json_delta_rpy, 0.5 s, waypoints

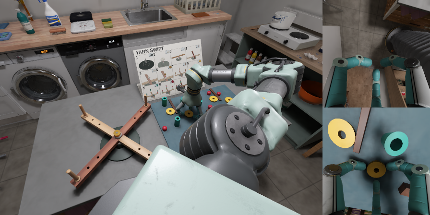R 195 -604 20, -1 0 -100, -75 -66 1, 52, tips 0 -34 136, 29 17 135, -30 17 136. L 381 318 295, 0 0 -100, 3 -100 0, 22, tips 0 19 133, 17 -10 133, -16 -9 133. Base. Head -61 47. Camera 62 -70 633, 33 -59 -73, -87 -49 0

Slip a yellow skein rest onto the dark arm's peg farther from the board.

{"right": {"position": {"x": 0.6, "y": 0.5, "z": -12.1}, "rotation": {"roll": 0.0, "pitch": -0.1, "yaw": 0.0}, "grip": 0.38, "thumb": {"thumb_x": 0.0, "thumb_y": -0.1, "thumb_z": 0.0}, "index": {"index_x": 0.3, "index_y": 0.1, "index_z": 0.1}, "middle": {"middle_x": -0.2, "middle_y": 0.2, "middle_z": 0.1}}, "left": {"position": {"x": -0.2, "y": 0.5, "z": 0.2}, "thumb": {"thumb_x": 0.0, "thumb_y": 0.5, "thumb_z": 0.4}, "index": {"index_x": -0.1, "index_y": 0.1, "index_z": 0.0}, "middle": {"middle_x": 0.2, "middle_y": -0.6, "middle_z": 0.3}}, "base": {"forward": 0.1, "left": 0.1, "turn_left": 0.0}}
